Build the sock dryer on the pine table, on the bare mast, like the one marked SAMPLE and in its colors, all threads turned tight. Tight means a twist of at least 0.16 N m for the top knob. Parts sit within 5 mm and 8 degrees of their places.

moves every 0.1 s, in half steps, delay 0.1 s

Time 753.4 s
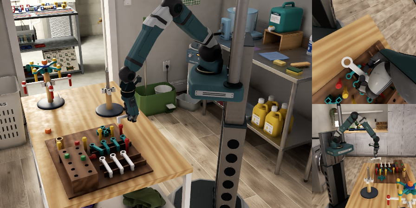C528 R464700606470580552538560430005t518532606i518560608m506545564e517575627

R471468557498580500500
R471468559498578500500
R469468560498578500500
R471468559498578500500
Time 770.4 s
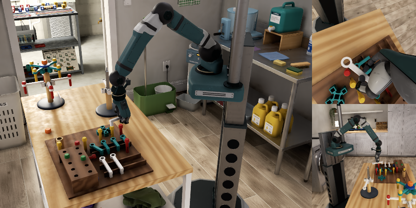C528 R453709617468580551546560435004t518532607i518559608m507545564e506583632

R470482588502576498500
R470482588502576498500
R470482588502576500500
R470482590502578500500
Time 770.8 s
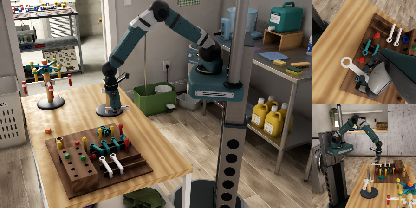C528 R448705636501579561506561421004t518532607i518559608m507545564e503584643

R470482592502578500500
R470484592502576500500
R470484592502576500500
R470484592502574498500
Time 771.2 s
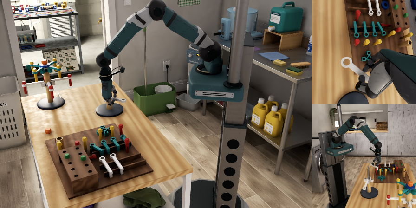C528 R443702655534578552463562431004t518532607i518559608m507545564e500586655

R472484592502572498500
R476490587502570500500
R477494583502566500500
R480502566502552500500
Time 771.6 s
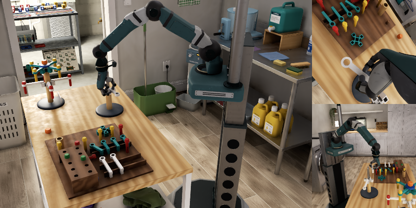C528 R438699673557577529434564460004t518532607i518559608m507545564e497590666

R485510547502538500500
R494510523500520500500
R499504508500506500500
hold
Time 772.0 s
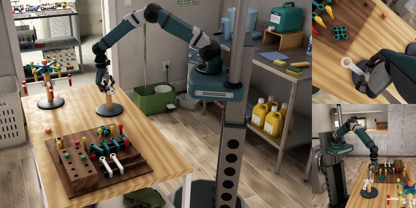C528 R436700681563576516427565477004t518532607i518559608m507545564e496593670

hold
R498512498
R498522498500500498500
R498526500
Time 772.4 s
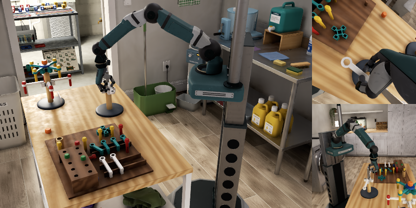C528 R436702681563576516427565477004t518532607i518559608m507545564e495594671

R498520500
R500512500
hold
hold
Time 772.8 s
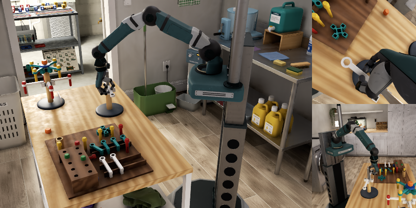C528 R436706681564576516428565477004t518532607i518559608m507545564e494596671

hold
R500508502
R500514502t499501499i500496498m500500501
R500518502m500499502
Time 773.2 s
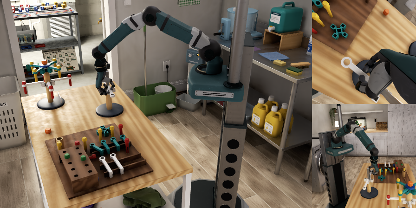C528 R436707681563576516428565477005t518532607i518559608m507545565e494597671

R500516502t499500499i501497499m500499503
R500510502m500500503
Rm500500503
R500500500i500498499
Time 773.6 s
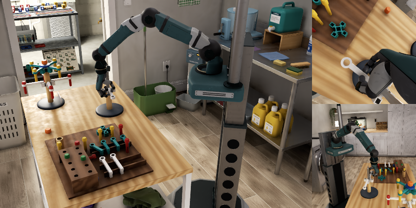C528 R436709682564576516428565477005t518531607i519559608m507544568e493598671

Rm500500502
Ri500499499
Rm500500499
Rt500499500i500501500m500500499
Rt500496501i500503500
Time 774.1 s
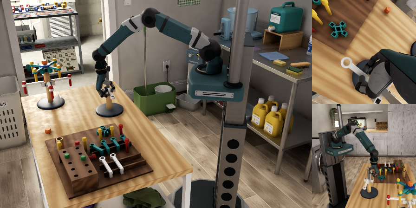C528 R436709682563576516428565477005t518531606i518559608m507544569e493598671

Rt500494501i500505500
Rt499493500i499511500m500500502
Rm500500504
hold
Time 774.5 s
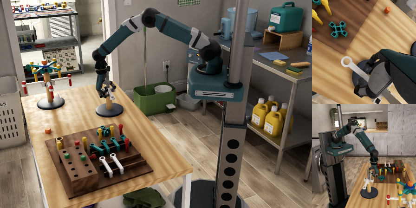C528 R436709682563576516428565477018t517524607i518569608m507544571e493598671

Rm500500503
hold
hold
hold
R485480492500498500500t500501499i499498499
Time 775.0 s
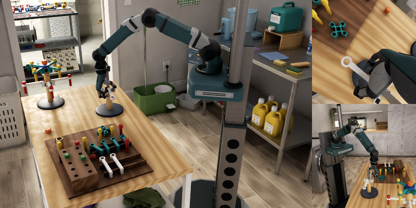C528 R436709682563576516428565477019t517523607i517571608m507544574e493598671

R472464480500490500500m500500499
R486472450498464502500i500499499m499500500
R511492417496438503500t500501500m500500499
R528504400496424501500m500500499
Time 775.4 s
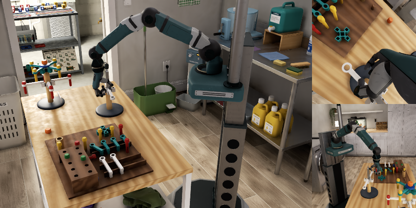C528 R434705672557577530435564460017t517524606i517569607m506544573e493596665

R532508399496420501500
R535510403496420501500m500500499
R535510403496420503500
R537510403496422503500i500499500m500500499
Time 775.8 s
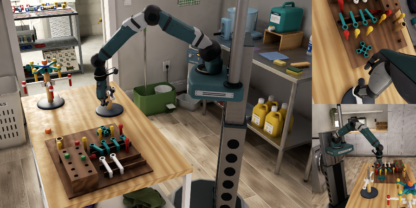C528 R439706652531578554468562429017t517525606i517570607m506544572e497590652

R537510407498422500500
R536510409498422500500
R536510409498420500500t500501500m500500502
R536510409498420500500m500500501
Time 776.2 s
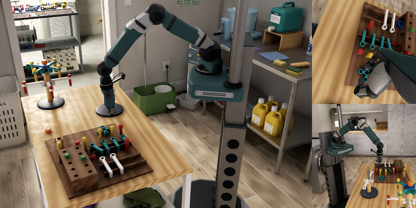C528 R446709633496579561512561421016t517525606i517569607m506544572e501587639

R536510411498420500500
R534512411498422500500m500500501
R534512411498422500500
R534510411498420500500m500500499
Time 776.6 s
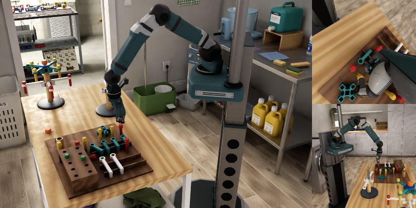C528 R452711613464580547553559440015t517526606i517569607m506544574e506586628

R536510411498420500500
R534512409498420500500
R532512410498422500500
R530512410498422502500
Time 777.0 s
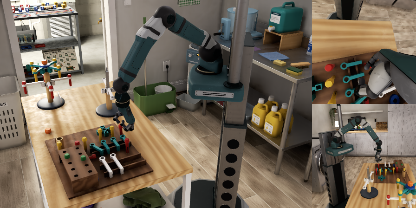C528 R458714593444581518578559478015t517526606i517569607m506544572e511587618

R528516410496422503500
R523524407498424502500
R515536408498428500500
R500552415498440500500
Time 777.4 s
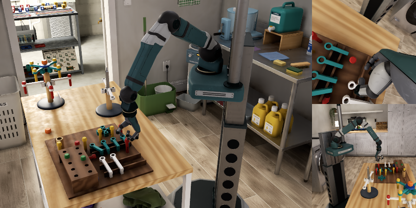C528 R463719572442580485578560521015t517526606i517569607m506544572e514592609

R488564427498454500500
R480564451498472500500
R479554471498488500500
R486530488
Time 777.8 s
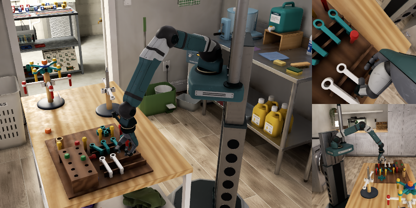C528 R460731560447580472571560538015t517526606i517569607m506544572e511606602

R495510497
hold
R500500502500500500500
R498502500t500501500i500499500m500500499
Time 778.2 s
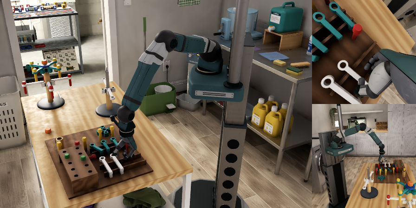C528 R459733559447580472571560538015t517526606i517569607m506544572e511608601

R491512497t501503499i501497499m500500497
R483522495m500500497
R481526493t501499501i500500501m500500503
R485522494500502500500t500498501m500500505
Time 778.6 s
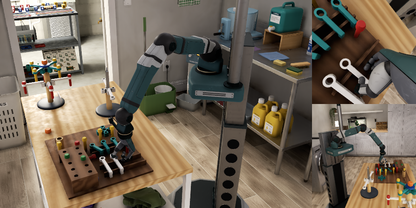C528 R456737558447580472571560538012t518528606i518566607m506543570e509613601

R491512497
hold
R500500500
Rt500505500i500495500
hold
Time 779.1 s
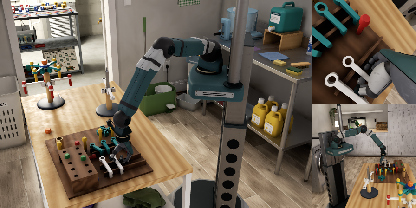C528 R455738558447580472571560537014t517526606i517567608m506544574e508615600

Ri500495500
Rt500502500i500495500
Ri501495500
Rt500499500i500497500
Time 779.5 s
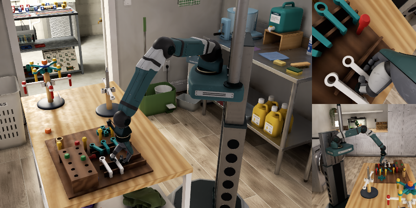C528 R455738558447580472571560537006t517531607i518561608m506544574e508615600

Rt500500499i500499499m500500499
Rt500502498i500498498m500500497
hold
Rt501503499i501496499m500500497
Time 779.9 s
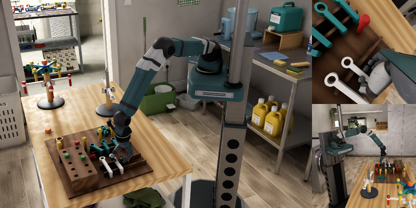C528 R455738558447580472571560537005t517531606i518559607m506544572e508615600

Rm500500497
Rm500500497
Rt500502499m500500497
R500498502m500500497
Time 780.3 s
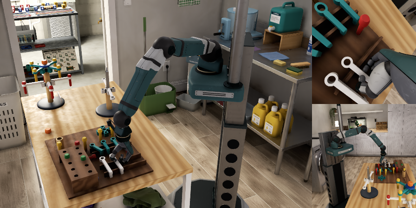C528 R455738558447580472571560537004t518532606i519559608m506544569e508615600

R500478500
R498456502500502500500m500500497
R496444511500512500500
R492446526500526500500
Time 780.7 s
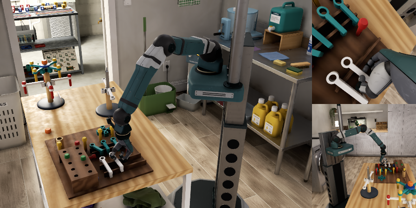C528 R455732558447580473571560536004t518532607i519559608m506544565e509609602

R485460545500548500500
R479474560500566500500
R475482569500574500500
R473484571500576500500
